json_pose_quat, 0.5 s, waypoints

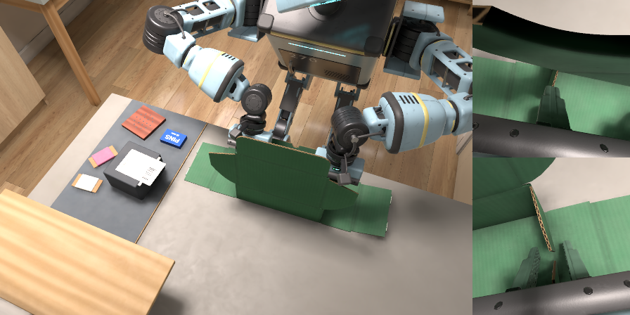R 546 -84 32, 52 2 -85, 4 -100 0, 36. L 572 153 89, 28 1 -96, 3 -100 0, 0. Base. Camera 1071 152 941, -51 -25 -83, -38 92 -5
{"right": {"position": [0.546, -0.084, 0.032], "rotation": [0.006, -0.962, -0.020, -0.272], "gripper": 0.036}, "left": {"position": [0.572, 0.153, 0.089], "rotation": [0.001, -0.989, -0.016, -0.144], "gripper": 0.000}, "base": [0.000, 0.000, 0.000]}

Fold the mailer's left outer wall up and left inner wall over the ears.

{"right": {"position": [0.559, -0.079, 0.026], "rotation": [0.007, -0.966, -0.019, -0.260], "gripper": 0.000}, "left": {"position": [0.575, 0.154, 0.082], "rotation": [0.002, -0.990, -0.016, -0.143]}}
